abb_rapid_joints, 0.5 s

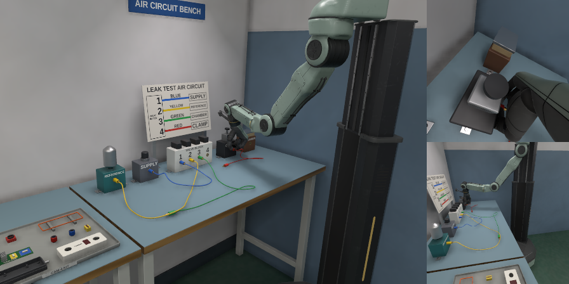R joints 69 33 66 -17 -94 86, 276 -606 861, 33 7 -94, -85 -41 -33, 0, tips 18 44 128, 24 69 131, 8 54 75, -14 51 68. Torso joints 702. Base. Camera 617 1112 1413, -13 -95 -28, -99 13 3
MoveAbsJ [68.6,33.2,66.3,-17.4,-94.4,85.8], vmax, fine, tool0;
g_MoveTo 0.0;
Set_thumb [17.8,44.5,127.7];
Set_index [24.2,69.1,131.1];
Set_middle [8.2,54.2,75.3];
Set_ring [-13.8,51.4,67.8];
Set_torso [702.5];
Set_base [0.0,0.0,0.0];

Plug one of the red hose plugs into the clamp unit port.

MoveAbsJ [68.7,32.7,67.0,-17.5,-94.7,85.6], vmax, fine, tool0;
g_MoveTo 13.7;
Set_thumb [23.3,32.7,129.0];
Set_index [23.5,80.0,130.7];
Set_middle [8.3,52.7,89.3];
Set_ring [-13.7,48.4,78.8];
Set_base [-0.2,0.0,-0.1];
